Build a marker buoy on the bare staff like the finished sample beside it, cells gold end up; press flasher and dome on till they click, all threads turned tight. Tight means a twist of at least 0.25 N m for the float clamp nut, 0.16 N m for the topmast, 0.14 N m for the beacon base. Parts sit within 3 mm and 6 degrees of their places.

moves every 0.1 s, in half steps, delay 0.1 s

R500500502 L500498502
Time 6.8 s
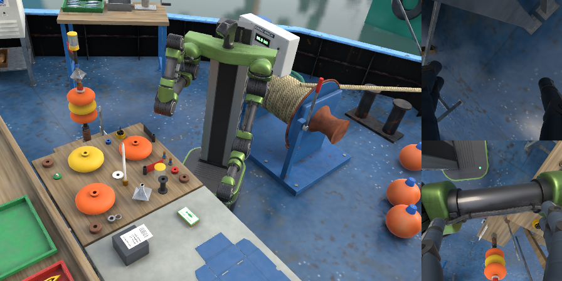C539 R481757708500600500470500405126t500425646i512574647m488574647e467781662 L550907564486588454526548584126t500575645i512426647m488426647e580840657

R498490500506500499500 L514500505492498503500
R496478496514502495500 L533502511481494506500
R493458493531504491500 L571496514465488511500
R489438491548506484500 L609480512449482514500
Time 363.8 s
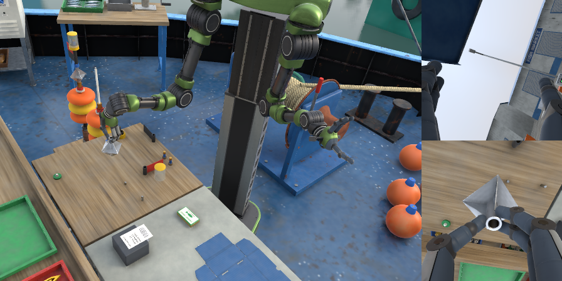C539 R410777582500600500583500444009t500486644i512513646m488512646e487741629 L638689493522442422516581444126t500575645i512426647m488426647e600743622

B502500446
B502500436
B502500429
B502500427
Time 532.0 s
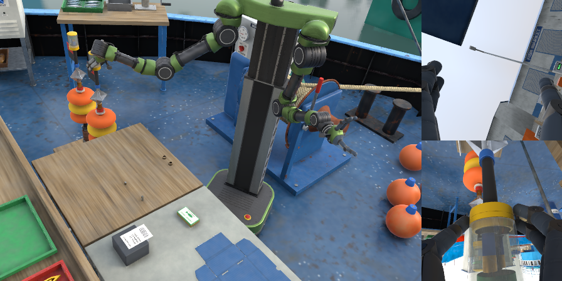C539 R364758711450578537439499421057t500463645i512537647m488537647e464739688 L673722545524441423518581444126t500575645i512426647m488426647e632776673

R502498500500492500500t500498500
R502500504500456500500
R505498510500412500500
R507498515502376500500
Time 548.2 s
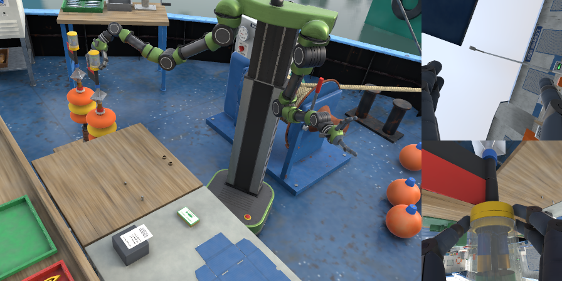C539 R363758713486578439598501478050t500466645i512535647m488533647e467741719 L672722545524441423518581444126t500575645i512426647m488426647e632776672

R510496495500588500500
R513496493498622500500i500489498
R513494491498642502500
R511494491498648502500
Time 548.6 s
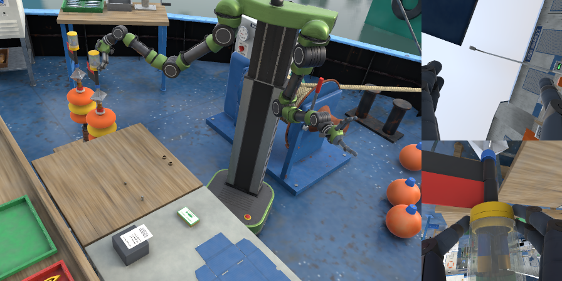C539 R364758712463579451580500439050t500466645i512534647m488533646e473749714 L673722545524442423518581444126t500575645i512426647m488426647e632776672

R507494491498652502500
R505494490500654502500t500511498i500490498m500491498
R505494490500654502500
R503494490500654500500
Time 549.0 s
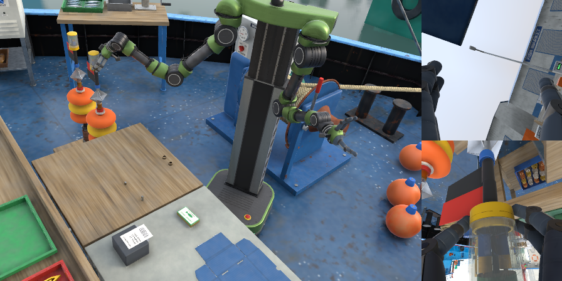C539 R364758712439579490513498401050t500466645i512534647m488533646e477755700 L672722545524442423518581444126t500575645i512426647m488426647e632776673

R501494490500646500500t500508499i500493499m500493499
R503492492502610500500t500503500i500498500m500498500
Rt500499500i500501500m500501500
Rt500498500i500502500m500502500
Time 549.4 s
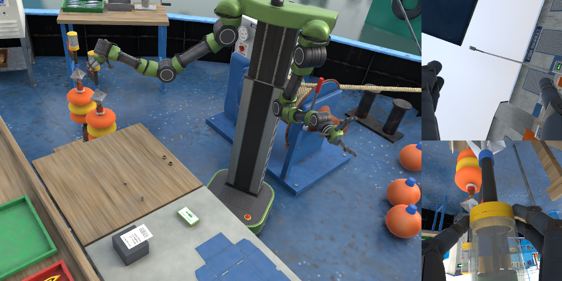C539 R363758711448578535443499418052t500465645i512535647m488534647e464740688 L672722545524442423518581444126t500575645i512426647m488426647e632776673

Rt500497500i500503500m500503500
Rt500497500i500504500m500504500
Ri500503500
hold
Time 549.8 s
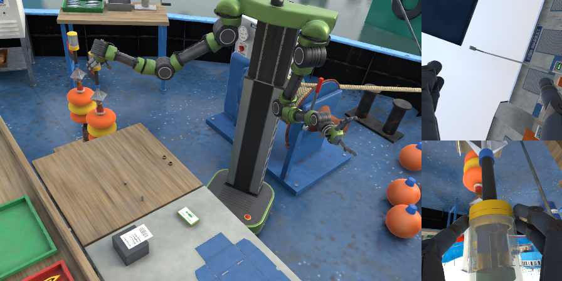C539 R364757711450578537439499420059t500462645i512538647m488538647e463739688 L673722545524441423518581444126t500575645i512426647m488426647e632776673

R502500500500494500500t500499500
R504500504500456500500t500499500
R505500508500412500500
R507498513502376500500
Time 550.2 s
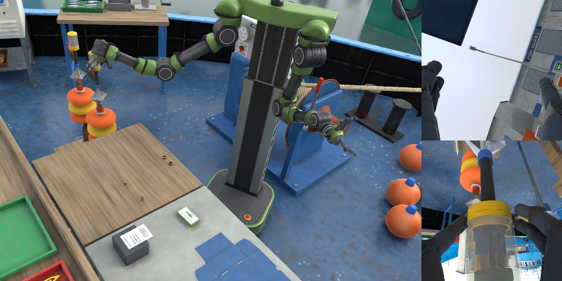C539 R364758711446578532448499415061t500460645i512539647m488538647e464740688 L672722545524442423518581444126t500575645i512426647m488426647e632776673

R507494515504358502500
R507492515504352504500
R505494514504350504500
R501494514503350506500
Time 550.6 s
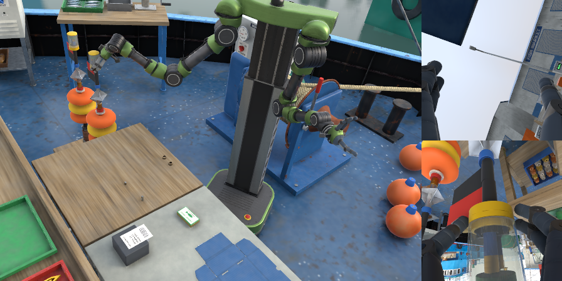C539 R364758712441579482528498404061t500460645i512539647m488539647e477755701 L673722545524441423518581444126t500575645i512426647m488426647e632776673

R497494514503348506500t500504500i500496500m500496500
R495494514501348506500t500505500i500495500m500495500
R495490514499356506500t500505500i500495500m500495500
R497488512499394506500t500502500i500498500m500498500
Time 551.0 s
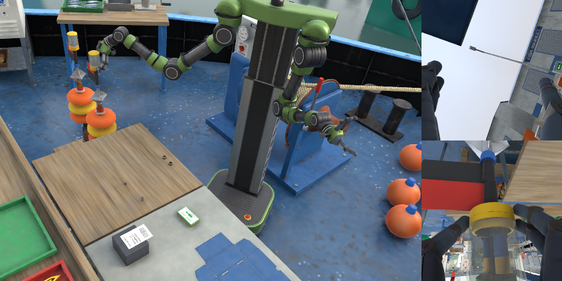C539 R363759712466579449583499444055t500464645i512536647m488535647e475751711 L672722545524441423518581444126t500575645i512426647m488426647e632776673

R499488508497444506500t500507499i500494499m500495499
R506492503498516504500t500513497i500489498m500491498
R510494497498576500500t500516496i500486497m500488497
R515494491498620500500m500489498
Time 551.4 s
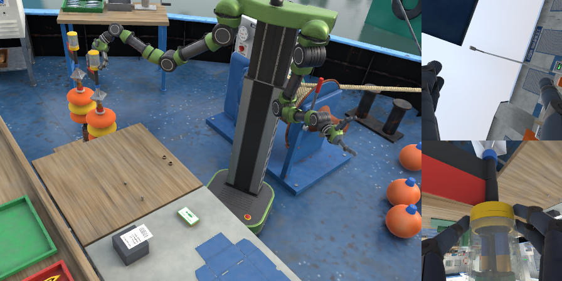C539 R363758713476578443592500462050t500466645i512535646m488533646e471746717 L672722545524441423518581444126t500575645i512426647m488426647e632776672

R513494489498640502500t500516496i500485497m500487498
R511494491498648502500t500515497m500488498
R507494493498652504500i500486498
R505494490500654502500t500514497i500487498m500489498
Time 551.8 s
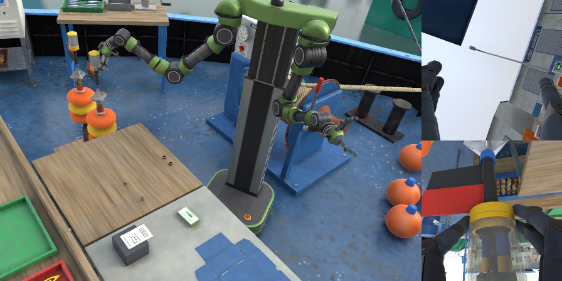C539 R364758712447579468551499414050t500467645i512534646m488533646e477755707 L673722545524442423518581444126t500575645i512426647m488426647e632776672

R503492490500654502500t500513497i500488498m500490498
R503494488500654500500
R501492488500648500500t500509499i500491499m500493499
R503492490502610500500t500503500i500497500m500497500
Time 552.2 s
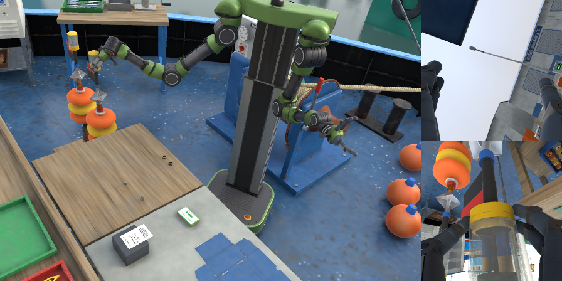C539 R364759712440578515474498404050t500467645i512534646m488533646e473751694 L672722545524442423518581444126t500575645i512426647m488426647e632776673

R505492494502566500500t500499500i500501500m500501500
Rt500498500i500502500m500502500
Rt500497500i500504500m500503500
Rt500497500i500504500m500504500
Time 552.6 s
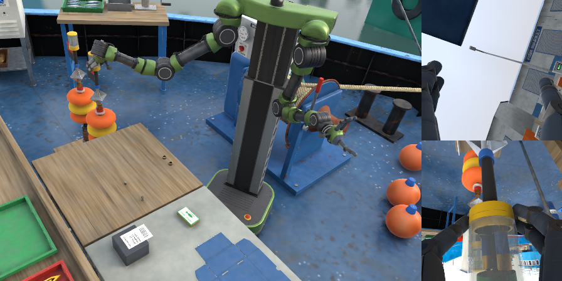C539 R364758711449578537440498420055t500463645i512536647m488535647e464739688 L672722545524441423518581444126t500575645i512426647m488426647e632776673

Ri500502500
Ri500501500
R502498500500494498500
R504500504500456500500
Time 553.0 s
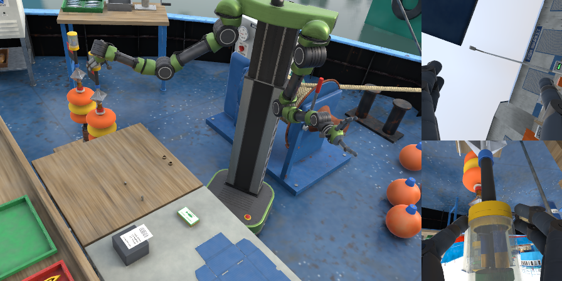C539 R364758711449578537440499420060t500461645i512539647m488538647e463739687 L673722545524442423518581444126t500575645i512426647m488426647e632776673

R505498510500412500500
R507498515502376500500
R507494515504358502500
R507494515504352504500m500501500
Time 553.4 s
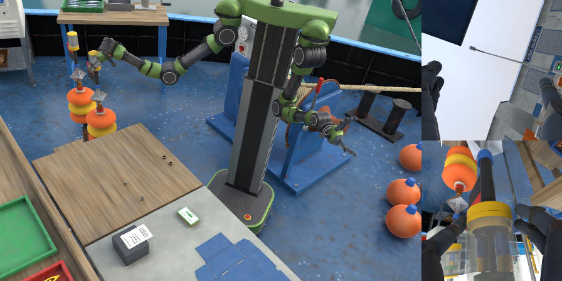C539 R363758711440579512478498402060t500461645i512539647m488538647e470748692 L672722545524441423518581444126t500575645i512426647m488426647e632776673

R505494514504350504500
R501494514503348506500t500499500
R497492514503348506500t500504500i500496500m500496500
R495492514501348506500t500505500i500495500m500495500
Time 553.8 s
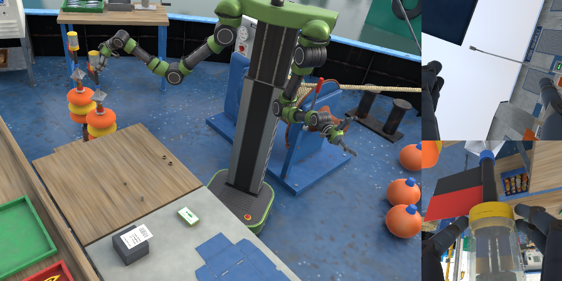C539 R364759712449579466555499416061t500461645i512539647m488538647e477755704 L673722545524441423518581444126t500575645i512426647m488426647e632776673

R495490514499356506500i500495500m500495500
R497490512499394506500t500502500i500498500m500498500
R499490508497436506500t500506499i500494499m500496499
Rt500513497i500489498m500491498
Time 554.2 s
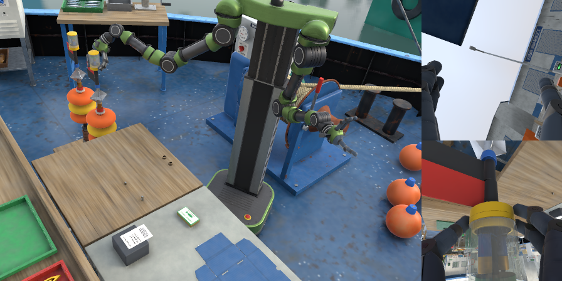C539 R363758713483579441596501474053t500465645i512536647m488534646e468742718 L672722545524441423518581444126t500575645i512426647m488426647e632776672

Rt500516496i500486497m500489498
R506492501
Rt500516497i500485497m500488498
hold
hold
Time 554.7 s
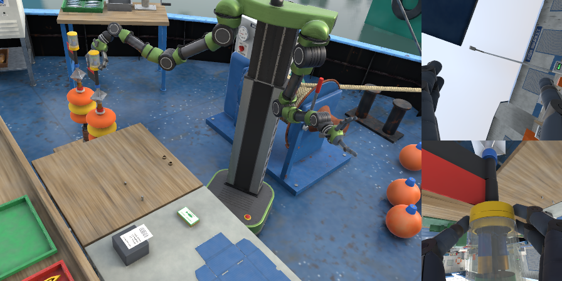C539 R363758713486578439598501478050t500466645i512535647m488532646e467741719 L672722545524441423518581444126t500575645i512426647m488426647e632776672

R508494501500544500500m500489498
R510494497500588500500
R515494493498626500500t500514497i500487498m500490498
R513494491498644502500t500510498i500489498m500492499
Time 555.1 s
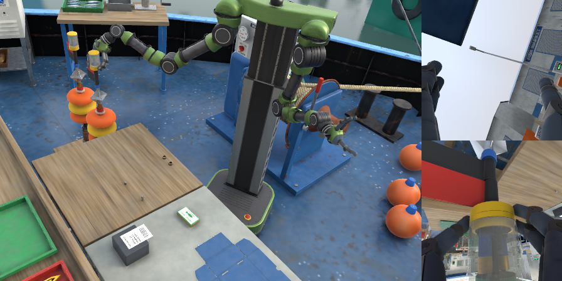C539 R363758713472579445589500455050t500467645i512535647m488532646e470745717 L672722545524441423518581444126t500575645i512426647m488426647e632776672

R511494491498650502500
R507494493498652502500t500511498
R505494492500654502500t500512497i500488498m500491498
R505494490500654502500t500513497
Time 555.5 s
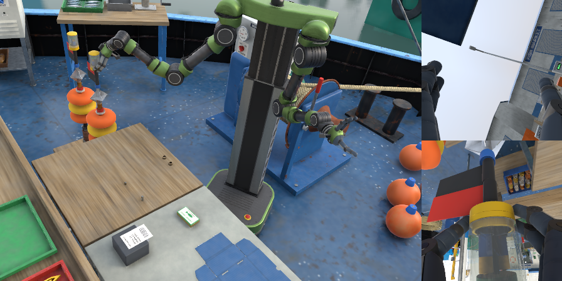C539 R364759712442578479533499406050t500466645i512535647m488533646e478755704 L673722545524442423518581444126t500575645i512426647m488426647e632776672

R503494488500654500500
R503492488500646500500t500510499i500491499m500493499
R503492490500610500500t500503500i500497500m500498500
R507492495502566500500t500499500i500501500m500501500
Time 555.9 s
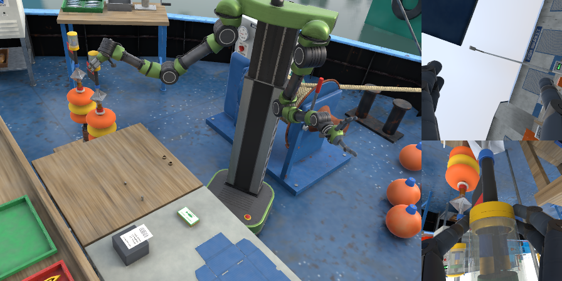C539 R363759711443578526456498410051t500466645i512535647m488533646e469747691 L672722545524442423518581444126t500575645i512426647m488426647e632776673

Rt500498500i500502500m500502500
Rt500497500i500504500m500503500
Rt500497500i500504500m500504500
Ri500502500
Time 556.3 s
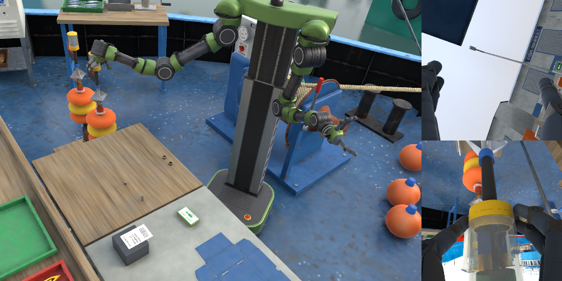C539 R364758711449578537439499420057t500462645i512538647m488535647e464739688 L672722545524441423518581444126t500575645i512426647m488426647e632776673

hold
R500500500500494500500t500499500m500502500
R502500504500456500500
R503500508500412500500
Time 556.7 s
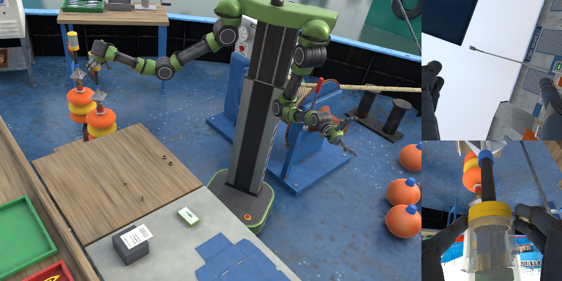C539 R364758711448578535443499418061t500460645i512539647m488538647e464740688 L672722545524441423518581444126t500575645i512426647m488426647e632776673

R507498515502376500500
R507494515504358502500
R507492517504352504500
R505492514504350504500
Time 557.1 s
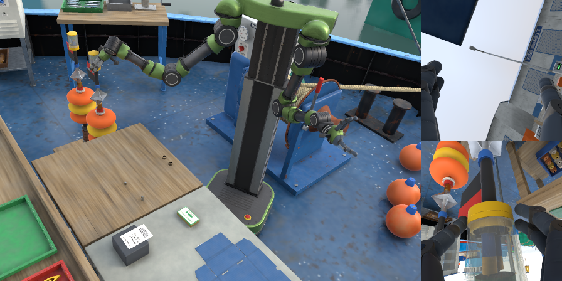C539 R363759712438579500498498400061t500460645i512539647m488539647e473751695 L673722545524441423518581444126t500575645i512426647m488426647e632776673

R501494514504348504500
R497494514503348506500t500504500i500496500m500496500
R495494514501348506500t500505501i500495500m500495500
R495490514499356506500t500505500i500495500m500495500
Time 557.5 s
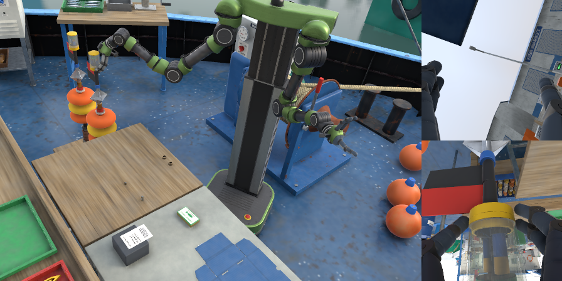C539 R363759712462579453577499436056t500463645i512537647m488536647e475751711 L672722545524441423518581444126t500575645i512426647m488426647e632776673

R497488512499394506500t500502500i500498500m500499500
R501488508497444506500t500506499i500494499m500496499
R506492503498516504500t500512497i500489498m500491498
R510494497498576502500t500516496i500486497m500488498
